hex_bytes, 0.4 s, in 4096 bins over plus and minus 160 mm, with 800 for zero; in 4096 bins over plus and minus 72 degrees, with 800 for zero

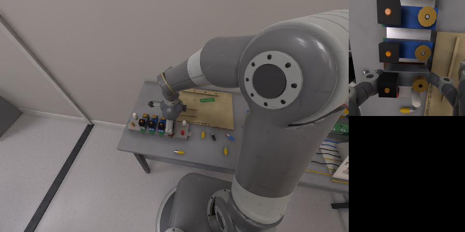R -12 641 395, 0 100 0, 18 0 98, 74, tips 0 -50 176, 30 102 174, 0 47 178, -30 98 175. Camera 731, 0 83 56, 100 0 0

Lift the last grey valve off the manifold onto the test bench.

81B7BD54F7FB8037C99C8800800800800800800800800800800800800
